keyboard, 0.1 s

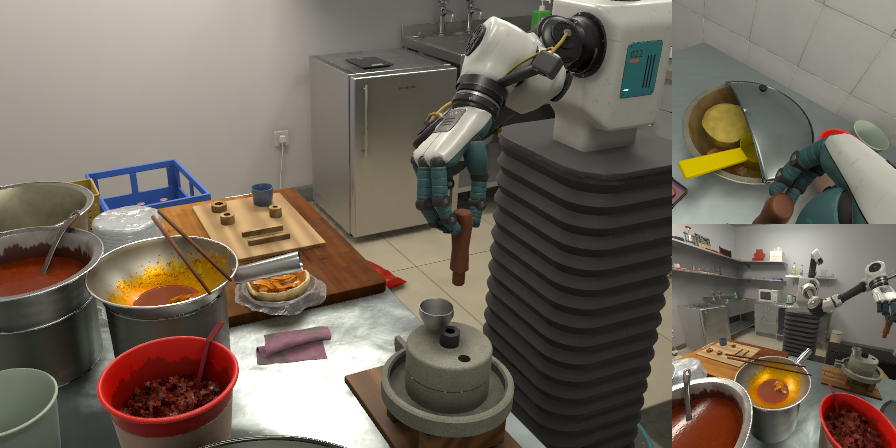R 149 344 765, 15 96 -25, -87 0 -49, 21, tips 15 27 124, 24 63 125, 6 63 125, -10 42 57, -22 41 53. Base. Camera 719, -1 41 91, 100 1 0

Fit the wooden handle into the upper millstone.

> d1 x15 B 0 0 0.8
